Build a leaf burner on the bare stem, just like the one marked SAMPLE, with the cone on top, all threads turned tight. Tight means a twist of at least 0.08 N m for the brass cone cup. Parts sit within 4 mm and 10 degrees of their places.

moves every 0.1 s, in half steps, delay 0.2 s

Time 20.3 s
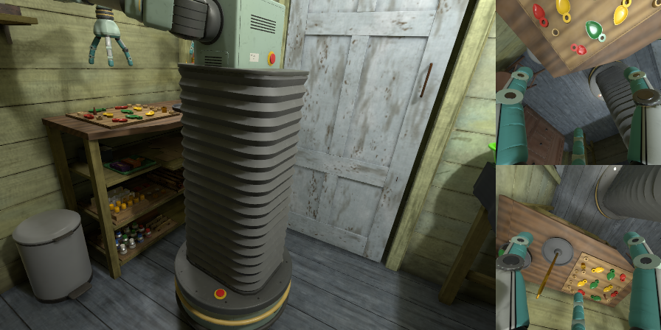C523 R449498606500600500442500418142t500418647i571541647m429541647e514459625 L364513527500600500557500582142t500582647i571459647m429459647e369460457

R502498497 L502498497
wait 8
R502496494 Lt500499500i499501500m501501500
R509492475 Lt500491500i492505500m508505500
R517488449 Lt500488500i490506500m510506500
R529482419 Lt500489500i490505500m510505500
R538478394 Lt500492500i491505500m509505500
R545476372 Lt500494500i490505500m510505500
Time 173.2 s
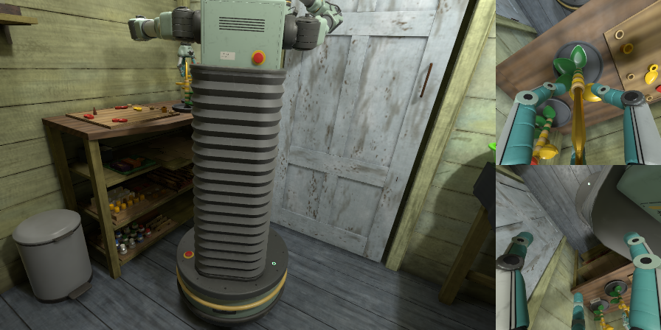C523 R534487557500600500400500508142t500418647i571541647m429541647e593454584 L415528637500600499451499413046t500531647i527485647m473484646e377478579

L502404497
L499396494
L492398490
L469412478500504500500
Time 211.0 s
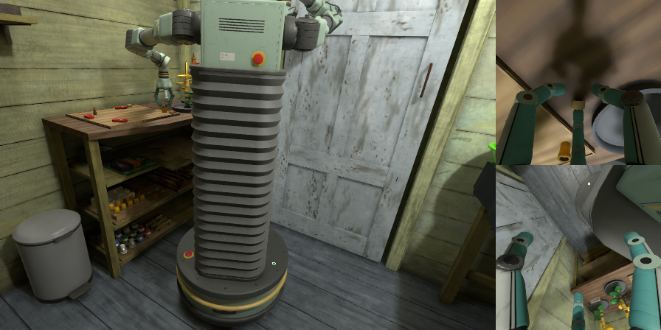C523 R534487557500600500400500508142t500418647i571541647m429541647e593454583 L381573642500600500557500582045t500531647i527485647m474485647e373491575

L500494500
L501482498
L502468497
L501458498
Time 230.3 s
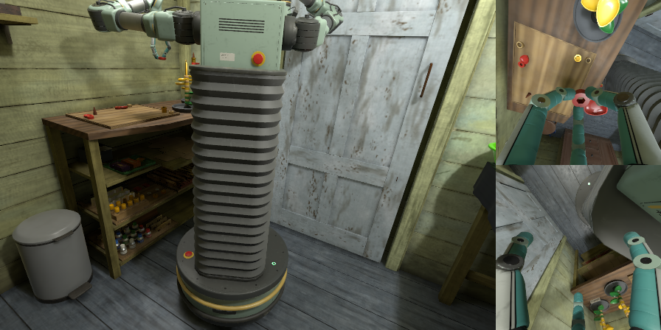C523 R534487557500600500400500508142t500418647i571541647m429541647e593454583 L391504601500600500595500530021t500520646i512493646m482490646e356470546

L576474621502536501500t500493497i492505496m509505496
L570488613502526501500t500492496i491505495m511506495
L556496594502514501500t500491496
L543498573
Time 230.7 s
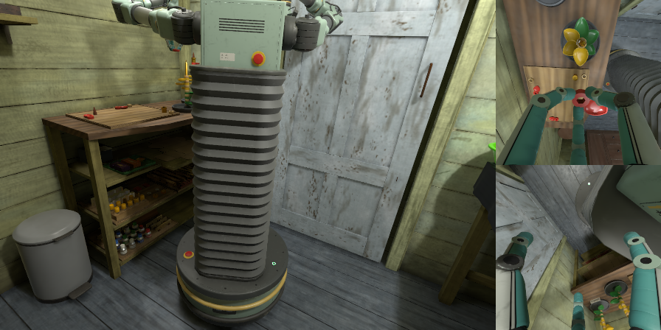C523 R534487558500600500400500508142t500418647i571541647m429541647e593454583 L406495624500600499600500502021t500520646i512494646m482490646e370460569

L525498542t500492497i491506495
L511498517503500499500t500493497i493505496m509506495
L503498499t500495498i494504497m508505496
hold
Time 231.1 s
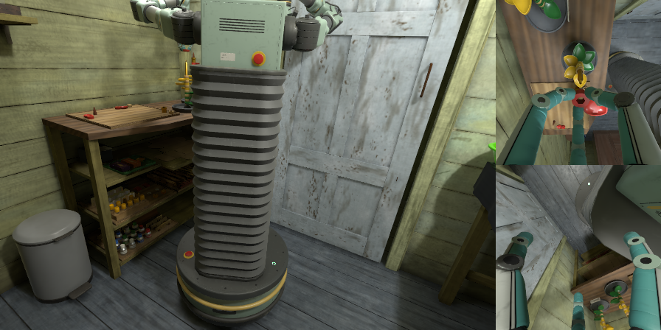C523 R535487558500600500400500508142t500418647i571541647m429541647e593454584 L414495639499600499600501496020t500520646i512493646m482489646e381457581

Lm507505497
L502500497i494503497
L502512497501498498500
L503528495499498497500
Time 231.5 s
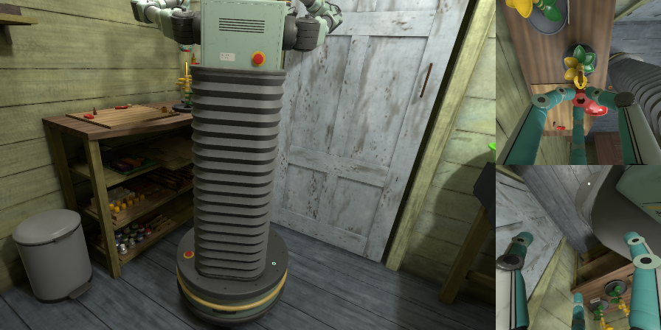C523 R534487557500600500400500508142t500418647i571541647m429541647e593454584 L414495639500600500600500496021t500520646i512494646m482489646e381458581

L502540494
L502546494
L501548496
L502550497
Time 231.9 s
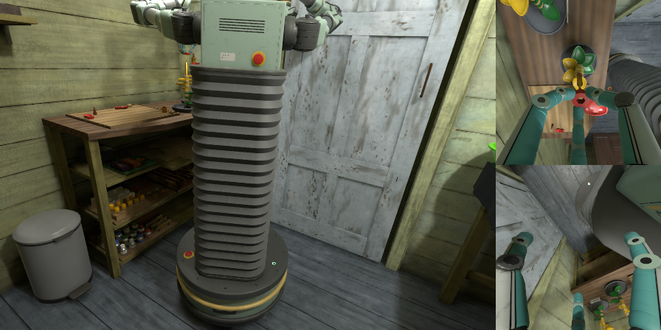C523 R535487557500600500400500508142t500418647i571541647m429541647e593454583 L415499639501600500600499497021t500520646i512493646m482489646e380461581

L501550498
L501550498
L502550497
L502548497e499542504
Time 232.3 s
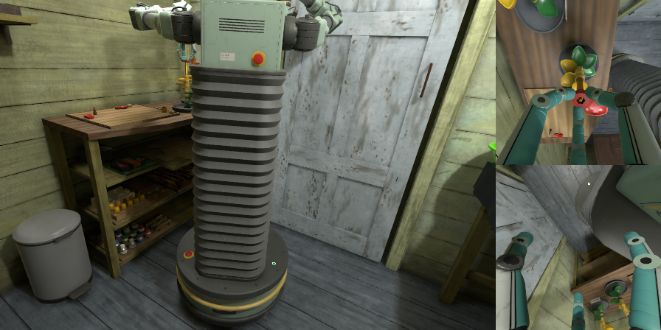C523 R534487557500600500400500508142t500418647i571541647m429541647e593454584 L414509639501600500600499497021t500520646i512493646m482489646e378467580

L502546497e499536502
L502540497e501530503
L502528497
L502518497
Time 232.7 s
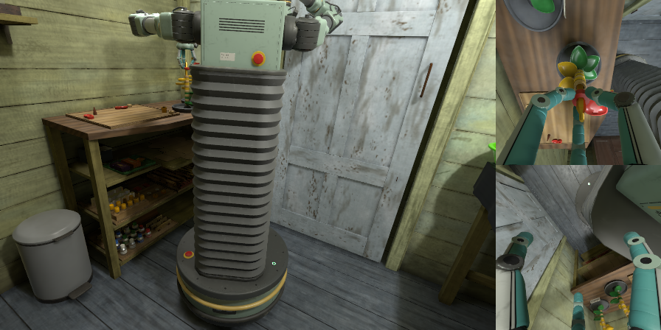C523 R534487557500600500400500508142t500418647i571541647m429541647e593454584 L414518639501600500600499497021t500520646i512493646m482490646e377474580

L501512498
L501510498
L502508497
L502508497
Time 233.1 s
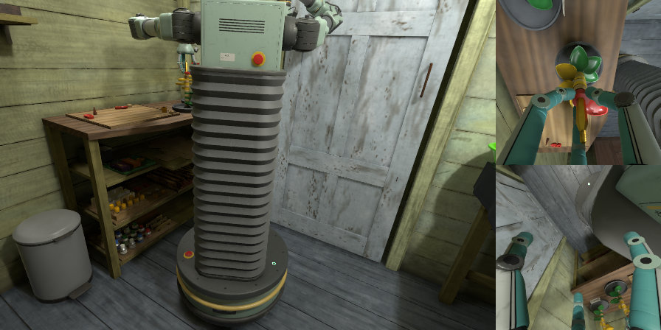C523 R534487557500600500400500508142t500418647i571541647m429541647e593454583 L414524639501600500600499497021t500520646i512493646m482490646e377477580

hold
hold
hold
hold
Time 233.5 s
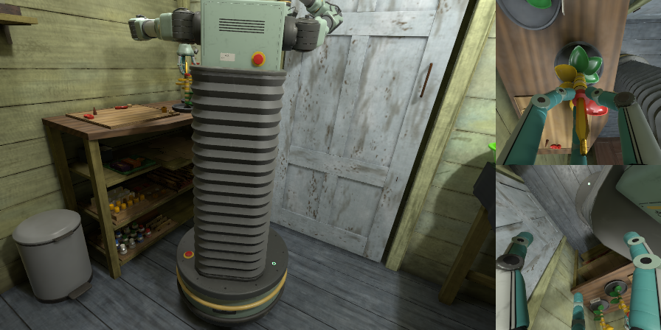C523 R534487557500600500400500508142t500418647i571541647m429541647e593454583 L414526639501600500600499497021t500520646i512493646m482490646e377478580

L503498499
Lt500496498i497502498m505502498
Lt500499500i499500500m501500500
Lt500501500i501499500m499500500
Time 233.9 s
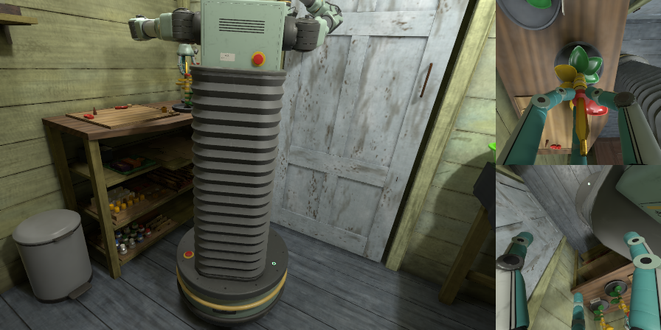C523 R534487557500600500400500508142t500418647i571541647m429541647e593454583 L414526639501600500600499497021t500520646i512493646m482490646e377478580

Lt500503500i502499500m498499500
Lt500504500i503499500m497499500
Lt500507500i508496500m495497500
Lt500504500i510494500m495497500
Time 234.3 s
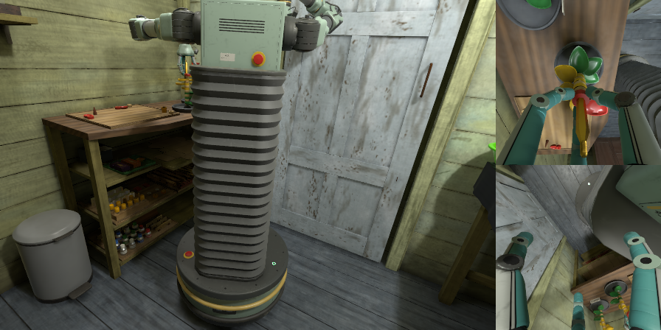C523 R534487557500600500400500508142t500418647i571541647m429541647e593454583 L414526639501600500600499497024t500522646i513492647m480488647e377478580

Li509495500m497498500
Lt500501500m499500500
Lm501500500
L501486496
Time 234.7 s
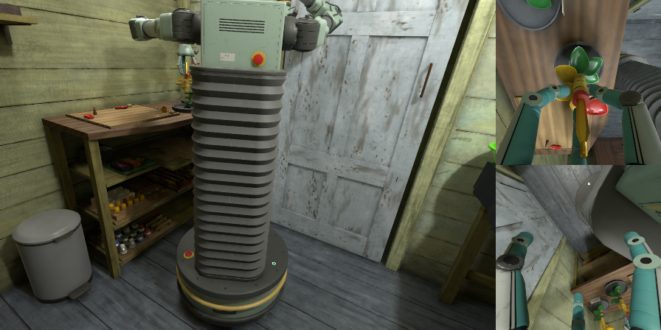C523 R534487557500600500400500508142t500418647i571541647m429541647e593454583 L415526639501600500600499497037t500527646i520488647m475486647e377478580

L501460496
L502430497
L504406498
L500396493
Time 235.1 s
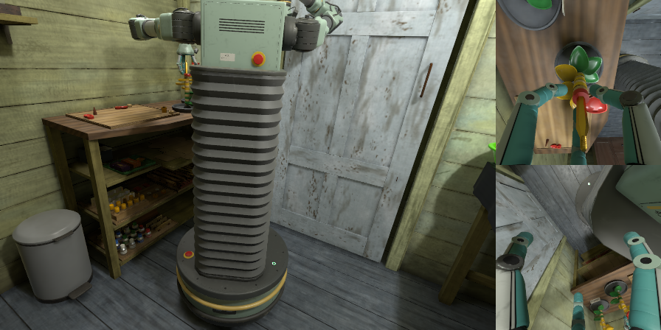C523 R534487557500600500400500508142t500418647i571541647m429541647e593454583 L414525639501600500600499497040t500528646i524486647m476486647e377476580

L493396481
L480410461500494500500
L462434434499480504500
L452462416499464509500
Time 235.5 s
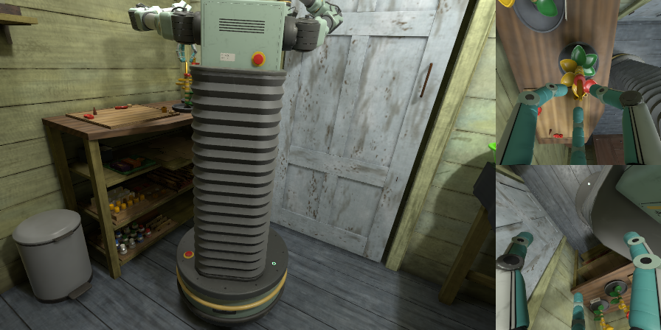C523 R535487557500600500400500508142t500418647i571541647m429541647e593454583 L414506638501600500600499497040t500528646i524486647m476486647e378466580

L452484416498446513500
L461500429496434514500e471486457
L467514440493428514500e480484468
L473526449490426515500e485492476
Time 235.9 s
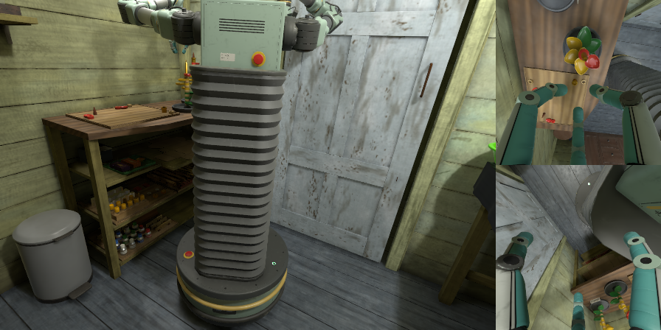C523 R534487557500600500400500508142t500418647i571541647m429541647e593454583 L407498627498600500599502512040t500528646i524486647m476486647e370461570

L477540454490426515500e490504486
L479550462488426514500e493516496
L484556470487426513500
L488560478486426510500
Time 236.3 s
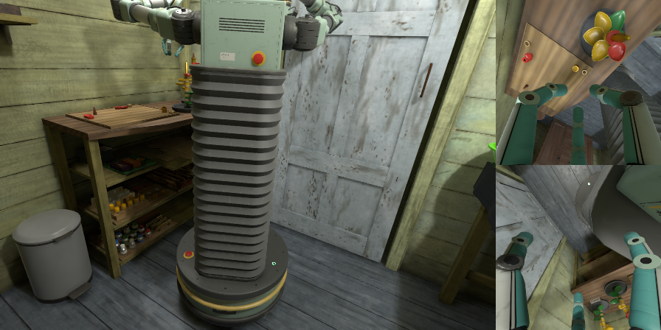C523 R534487557500600500400500508142t500418647i571541647m429541647e593454583 L400501616490599493583512554040t500528646i524486647m476486647e367460564

L492564483485428509500
L493566488486428507500
L495566492484426506500
L497566493483426503500
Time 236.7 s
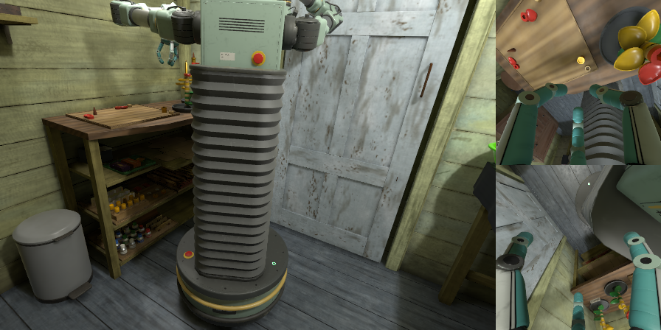C523 R534487557500600500400500508142t500418647i571541647m429541647e593454584 L397514611489597477543525587040t500528646i524486647m476486647e366466565

L498566496483426501500
L498568496484428499500
L498574496485428497500
L498580496488434497500
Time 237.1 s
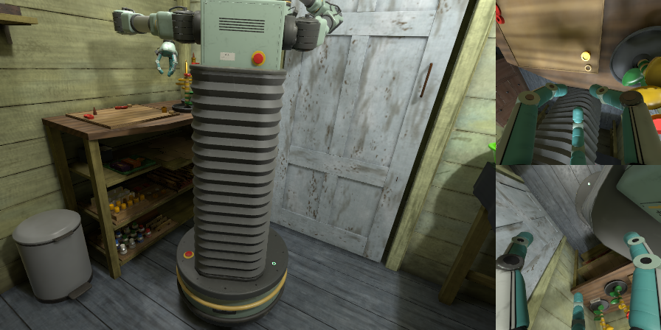C523 R534487557500600500400500508142t500418647i571541647m429541647e593454584 L396527609501593464498536593040t500528646i524486647m476486647e366474566

L498580496491450496500
L499568497495470497500
L501540498
L502514497500496500500
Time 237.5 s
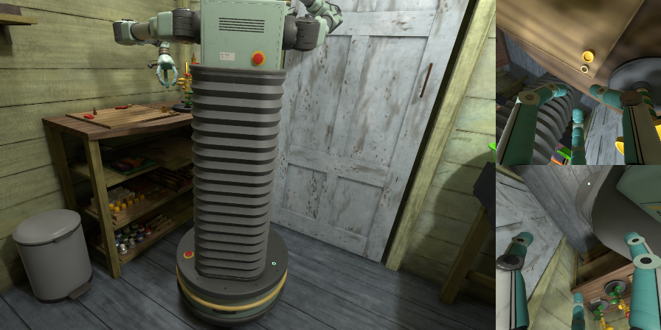C523 R534487557500600500400500508142t500418647i571541647m429541647e593454584 L396542609519590460462544581040t500528646i524486647m476486647e365485565

hold
hold
hold
Lt500501501i501499500m499500500
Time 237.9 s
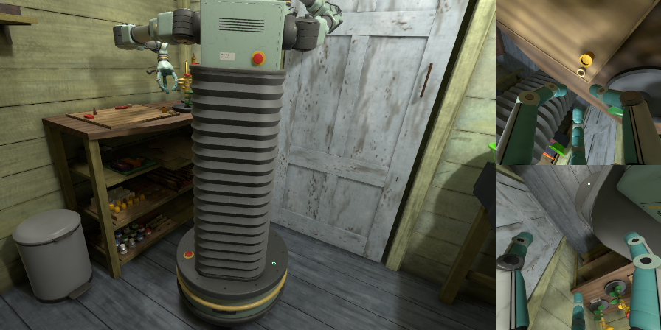C523 R534487557500600500400500508142t500418647i571541647m429541647e593454583 L396547609522589460458546578040t500528646i524486647m476486647e365488564

Lt500512504i510494503m489494503
Lt500529505i527484504m473485504
Lt500544501i539477501m460477501
Lt500541497i537479497m463479497
hold
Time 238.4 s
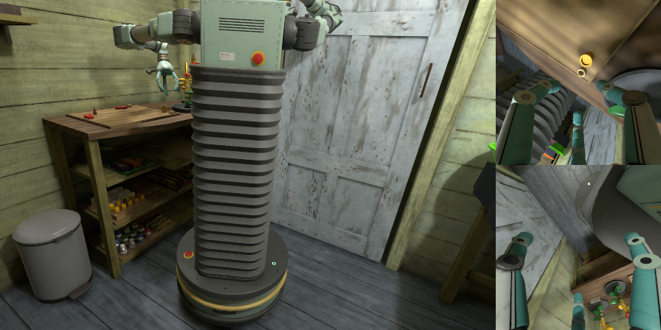C523 R534487557500600500400500508142t500418647i571541647m429541647e593454584 L396547609522589460458546578078t500548651i540477651m460477651e365488564

Lt500512497
Lt500504498
hold
Lt500492500i495503500m505503500
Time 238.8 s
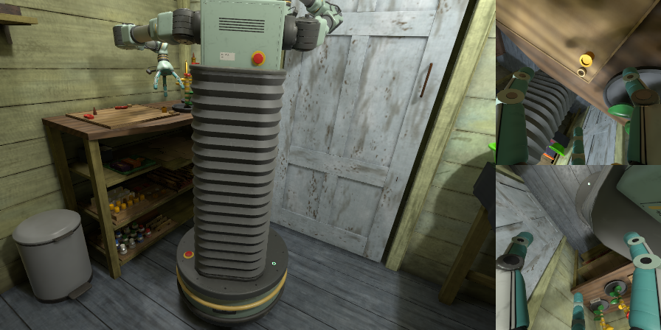C523 R534487557500600500400500508142t500418647i571541647m429541647e593454584 L396547609522589460458546578142t500582647i570460647m430460647e365488564

Lt500487500i490505500m510506500
Lt500488500i490505500
Lt500491499i491505499m508505499
Lt500494499i491505499m509505499
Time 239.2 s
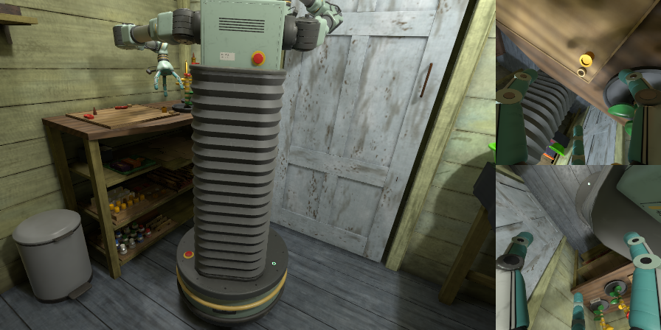C523 R534487557500600500400500508142t500418647i571541647m429541647e593454584 L396547609522589460458546578129t500572647i563464647m437464647e365488564

Lt500495500i491505500m509505500
Lt500495500i490506500m510506500
Lt500494500i490506500m510506500
Lt500493500i490506500m510506500
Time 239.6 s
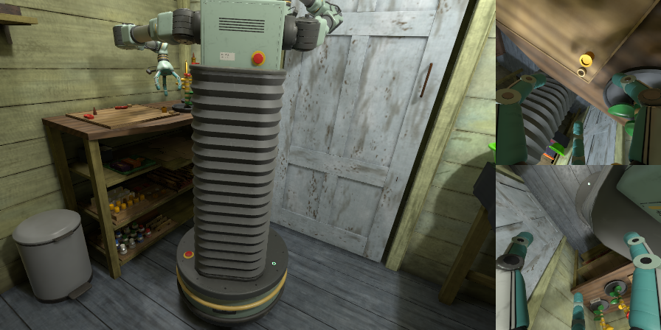C523 R534487557500600500400500508142t500418647i571541647m429541647e593454584 L396547609522589460458546578108t500564646i553469647m447470647e365488564

Lt500492500i490506499m510506500
Lt500492500i490506495m510506496
Lt500491500i490506491m510506492
Lt500492500i488507487m511506488
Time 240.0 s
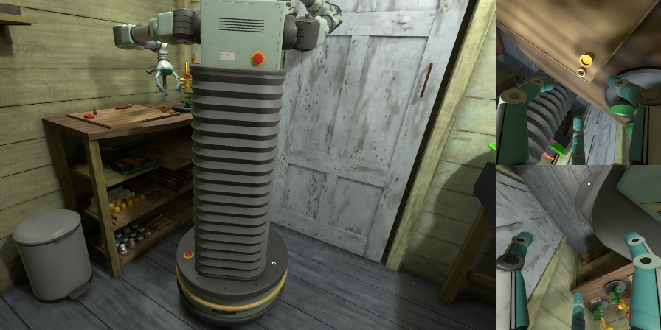C523 R534487557500600500400500508142t500418647i571541647m429541647e593454584 L396547609522589460458546578084t500555647i540477646m459477647e365488564

Lt500489495i490506490m510506489
Lt500488492i490506495m510505494
Lt500488489i491505498m509505497
Lt500487490i489506499m510506499
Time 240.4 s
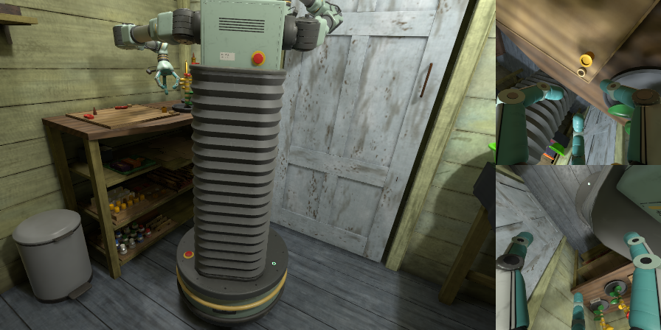C523 R534487557500600500400500508142t500418647i571541647m429541647e593454584 L396547609522589460458546578058t500545646i528484634m471484635e365488564

Lt500490494i489506500m511506500
Lt500493497i491505500m510506500
Lt500495499i496503500m505503500
Lt500496500i497502500m504502500
